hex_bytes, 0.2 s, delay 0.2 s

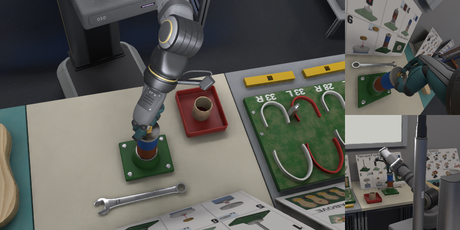R 3 663 321, 0 100 0, -58 0 -81, 6, tips 15 26 91, 15 51 91, 6 37 53. Camera 824, 8 88 47, 100 -9 0

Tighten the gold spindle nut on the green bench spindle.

8008008007FB801811FFF800800800800800800800800800
